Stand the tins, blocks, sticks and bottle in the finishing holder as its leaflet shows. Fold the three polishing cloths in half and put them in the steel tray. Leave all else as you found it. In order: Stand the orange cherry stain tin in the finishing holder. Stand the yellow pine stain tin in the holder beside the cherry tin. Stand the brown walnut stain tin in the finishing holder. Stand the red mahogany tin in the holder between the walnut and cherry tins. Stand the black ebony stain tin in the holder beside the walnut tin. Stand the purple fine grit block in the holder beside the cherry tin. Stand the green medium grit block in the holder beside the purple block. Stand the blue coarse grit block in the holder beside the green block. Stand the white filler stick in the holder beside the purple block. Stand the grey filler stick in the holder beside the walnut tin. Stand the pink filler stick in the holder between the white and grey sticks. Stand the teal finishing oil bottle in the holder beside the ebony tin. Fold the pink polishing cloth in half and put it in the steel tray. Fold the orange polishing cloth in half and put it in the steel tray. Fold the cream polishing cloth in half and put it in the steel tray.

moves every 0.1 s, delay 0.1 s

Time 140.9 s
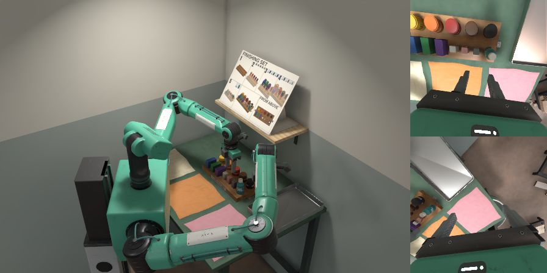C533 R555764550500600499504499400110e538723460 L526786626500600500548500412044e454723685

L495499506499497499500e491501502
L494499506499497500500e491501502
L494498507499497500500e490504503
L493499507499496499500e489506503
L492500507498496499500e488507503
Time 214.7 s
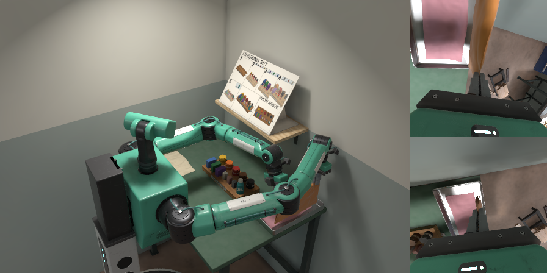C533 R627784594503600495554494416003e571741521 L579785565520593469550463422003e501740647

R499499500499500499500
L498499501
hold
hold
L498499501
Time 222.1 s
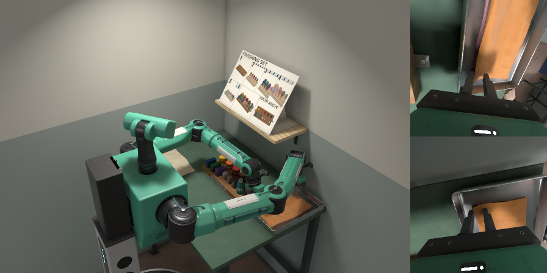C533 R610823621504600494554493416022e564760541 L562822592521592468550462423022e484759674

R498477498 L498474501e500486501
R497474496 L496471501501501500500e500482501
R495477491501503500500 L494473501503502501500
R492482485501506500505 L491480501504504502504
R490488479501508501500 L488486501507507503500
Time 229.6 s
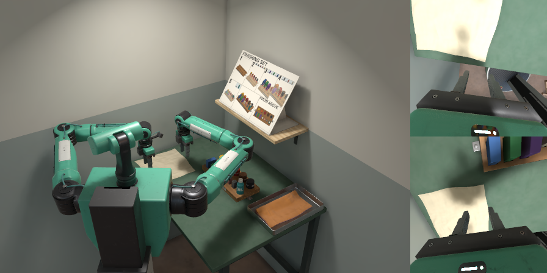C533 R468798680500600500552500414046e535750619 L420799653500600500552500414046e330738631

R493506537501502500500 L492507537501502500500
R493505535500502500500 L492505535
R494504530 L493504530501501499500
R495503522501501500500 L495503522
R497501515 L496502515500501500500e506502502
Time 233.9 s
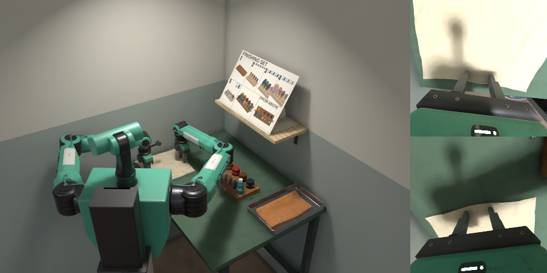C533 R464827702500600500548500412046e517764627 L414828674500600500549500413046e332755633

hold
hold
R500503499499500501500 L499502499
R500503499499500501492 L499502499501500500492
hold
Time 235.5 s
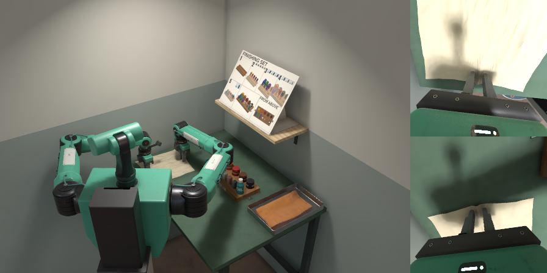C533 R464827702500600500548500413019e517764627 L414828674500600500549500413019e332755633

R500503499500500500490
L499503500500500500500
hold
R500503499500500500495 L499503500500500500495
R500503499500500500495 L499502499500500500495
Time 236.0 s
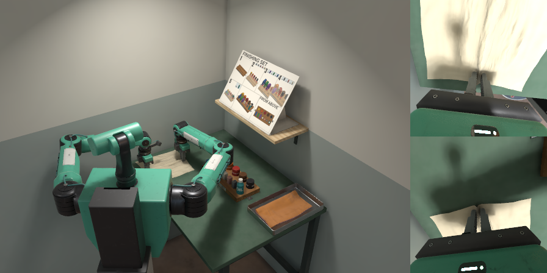C533 R464827702500600500549500413002e517764627 L414828674500600500549500413003e332755633

hold
L500503499
hold
hold
L499502499
hold
hold
L499503499
hold
hold
hold
hold
hold
L500502499
hold
L499503499
hold
hold
hold
L499502499
hold
L500503499
hold
hold
hold
L499502499
hold
hold
L499503499
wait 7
L500502499
hold
L499503499
hold
hold
hold
hold
hold
hold
L500502499
hold
L499503499
hold
hold
hold
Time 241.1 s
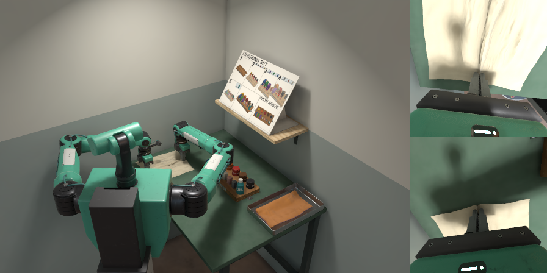C533 R464827702500600500549500413002e517764627 L414828674500600500549500413003e332755633

hold
R500498499 L499497499
R499492499 L499491499
R499484499 L500483499
R500477499 L500477498
R500474499 L499475498
R500476499 L499477499e501487500
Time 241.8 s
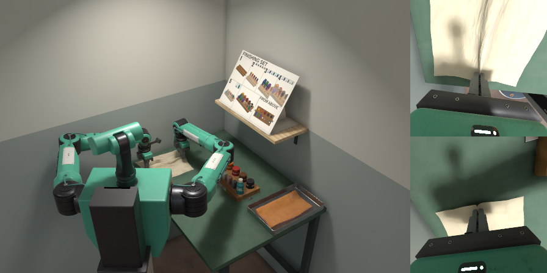C533 R464821702500600500549500413002e518761627 L414822674500600500549500413003e331753633

R500476499 L500477500
R500476499 L500476499
R500476498 L500475499
R499476499 L499476498
R499476499 L500477499
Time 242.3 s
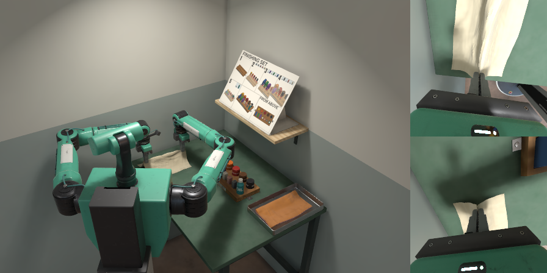C533 R464809702500600500548500413002e519755627 L413810675500600500549500413003e330746632

R499476499 L500476499
R500476499 L500477499
R500477499 L499476499e501487499
R500476499 L499476499
R500476498 L500477498
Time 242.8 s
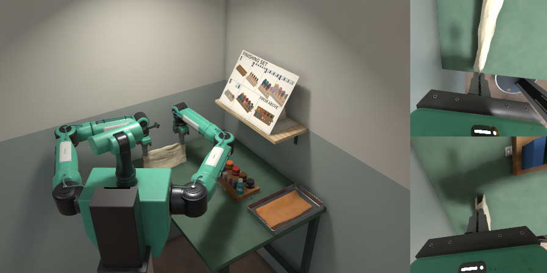C533 R463797702500600500548500413002e518749627 L413797675500600500549500413003e330740631

R500478499 L500479498
R500480500 L500480499
R500486499 L500485499
R500490498 L500490499
R499494499 L500495499
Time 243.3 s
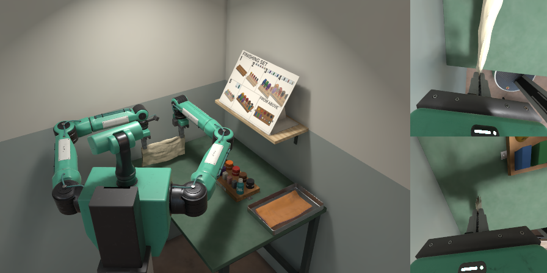C533 R463786702500600500548500413002e517744627 L413787674500600500549500413003e331735631

hold
L499499499
hold
hold
hold
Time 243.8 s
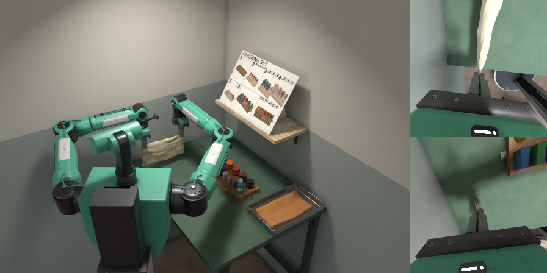C533 R463785702500600500548500412002e517743627 L413786674500600500549500413003e331734631

hold
hold
hold
hold
hold
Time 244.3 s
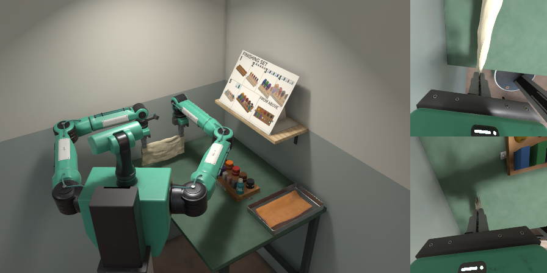C533 R463785702500600500548500413002e517743627 L413786674500600500549500413003e331734631

hold
hold
hold
hold
R501499492 L501499492
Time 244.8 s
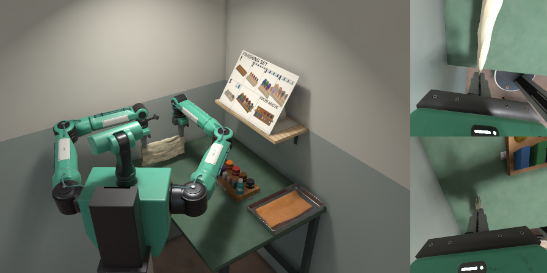C533 R463785702500600500548500413002e517743627 L413786674500600500549500413003e331734631

R502499484 L501499485
R503498476 L502498477
R502497472 L503498472e494496497
R502498469 L503499469
R503498469 L502499469
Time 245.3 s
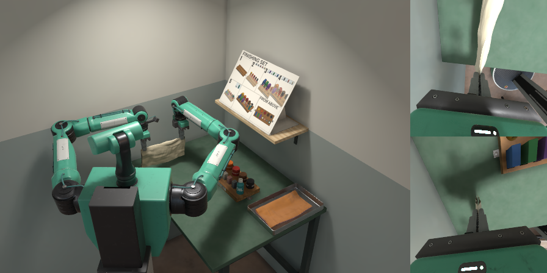C533 R464785694500600501548500413002e524744624 L414786666500600500549500413003e328733630

R503498469 L502498469
R502498470 L502498470
R502499470 L502499470
R503499470 L502499470e497495498
R503498469 L503499469e499496499
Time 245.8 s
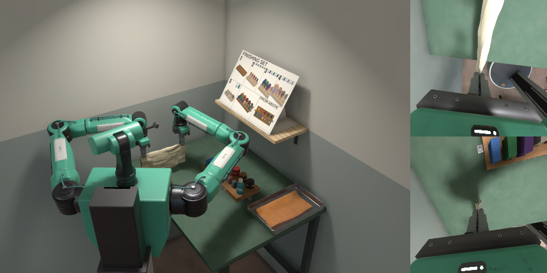C533 R465785678500600501548500413002e535745619 L416785650500600500549500413003e325732628

R502498469 L503499469e499497499
R502498470 L502499470
R502498470 L502499470
R502498470 L502498469
R502499470 L502499470
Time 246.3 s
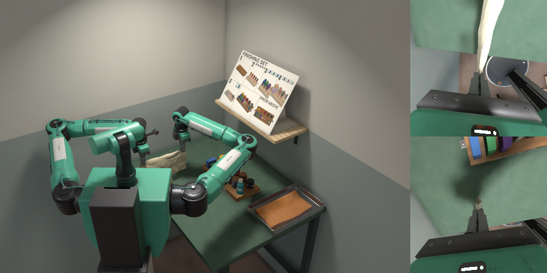C533 R467784662500600501548500413002e544745613 L417785635500600500549500413003e325730628

R502499472 L502499472
R502499475e508498493 L502499475
R501499481e507497494 L501499481
R500498487 L501499487
R500499493 L500500493
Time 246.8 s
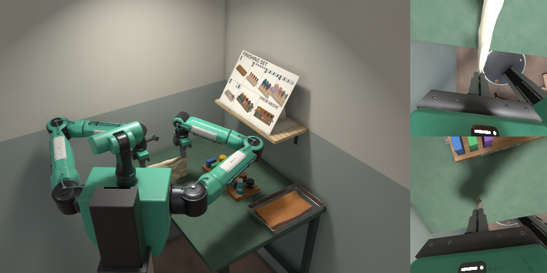C533 R468784649500600500548500412002e549745608 L419785621500600500549500413003e326728628

hold
hold
hold
hold
hold
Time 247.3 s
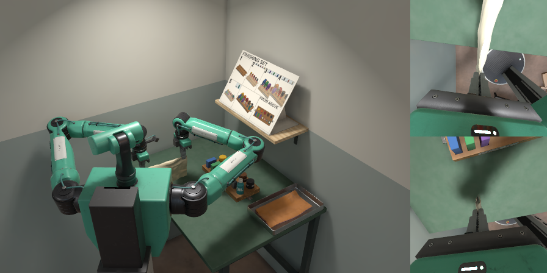C533 R468784647500600500548500413002e550745608 L419785620500600500549500413003e326728628

hold
hold
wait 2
B500500495
B500500486
B500501475
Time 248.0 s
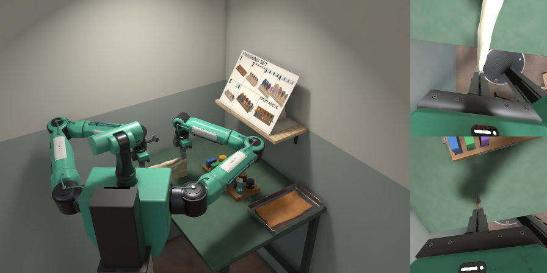C533 R469784647500600500548500412002e550745607 L419785620500600500548500412003e327728628

B500501464
B501501453
B501501444
B501501437
B500501430
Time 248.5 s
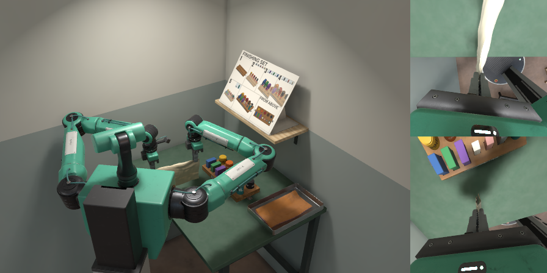C533 R486784639500600500535500406002e562745588 L434785619500600500535500406003e343728641

B501501426
B501502422
B501502420
B500501419
B501501421
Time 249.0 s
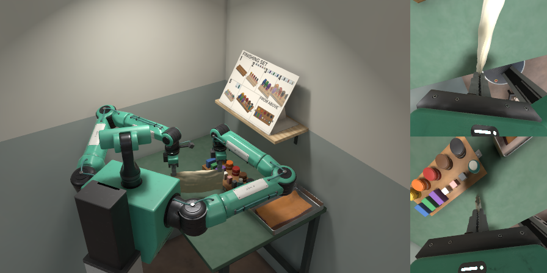C533 R520784614500600500505500400002e576745538 L463785611500600500505500400003e388728660

B501502424
B501502429
B500501435
B500501443
B500501451
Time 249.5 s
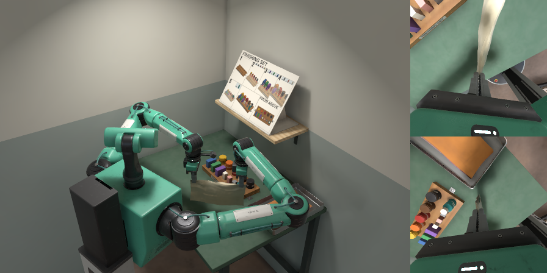C533 R540784588500600500481500402002e577745505 L484785599500600500481500402003e419728665

B501501461
B501500470
B500500482
B501501492
B509507489
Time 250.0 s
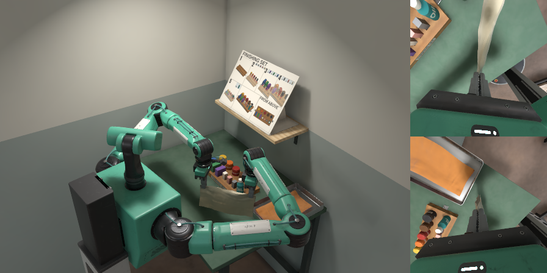C533 R548784572500600500468500405002e573745484 L494785590500600500468500405003e438728664

B521515476
B533523461
B540527454
B540527455
B532522464
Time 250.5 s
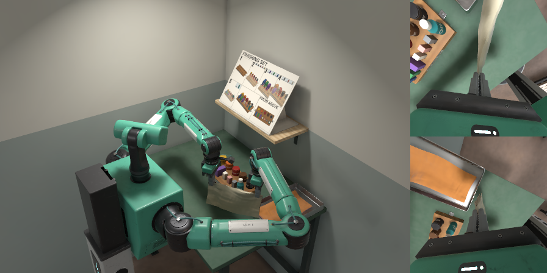C533 R557784573500600500458500409002e573745483 L505785596500600500458500409003e457728676

B519513478
hold
hold
hold
hold
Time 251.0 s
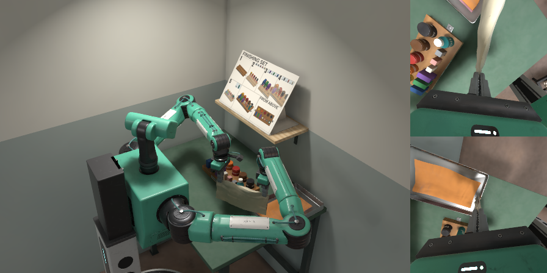C533 R562784573500600500452500412002e573745482 L513785600500600500452500412003e471728683

hold
hold
hold
hold
hold
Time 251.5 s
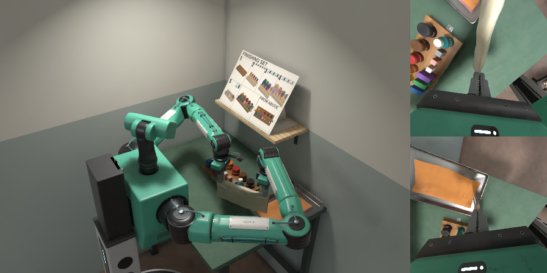C533 R563784573500600500452500412002e573745483 L513785600500600500452500412003e471728683

hold
hold
hold
hold
hold
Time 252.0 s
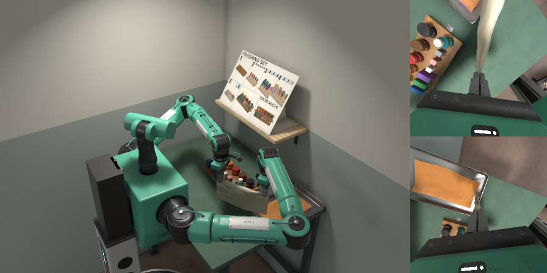C533 R563784573500600500452500412002e573745483 L513785600500600500452500412003e471728683

R505499502500498500500 L503499497499498500500
R512499503500495500500 L507499495498495500500
R519500505499492500500 L512499492497492500500
R522499506499490500500 L515499489496490500500
R523499507499490500500 L517499488496490500500
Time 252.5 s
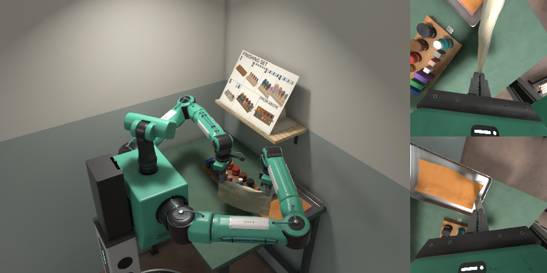C533 R568784574500600500458499409002e573745484 L517785598500600497458498409003e473729682

R523499507499490499500 L517499488496490500500
R524499507499489499500 L517498488496490499500
R524498507500489500500 L517498488496490499500
R522498507500490500500 L518499488496490500500
R522499507499490499500 L519499487496489500500
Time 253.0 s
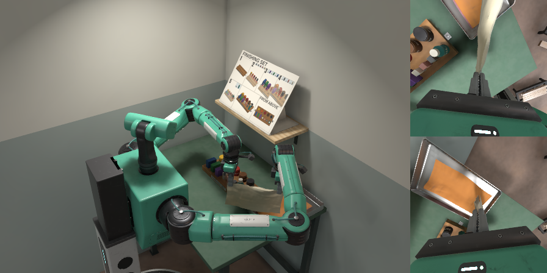C533 R581784578500600498476498403002e574745489 L526785592501600490475491403003e478730677

R522499508499489499500 L519499487496489499500
R521499508500489500500 L519499488496490499500e509499490
R521498507500490500500 L519499488496490500500e509500490
R521499507499490499500 L519498488496489500500
R520499508499489499500 L520498487496490499500
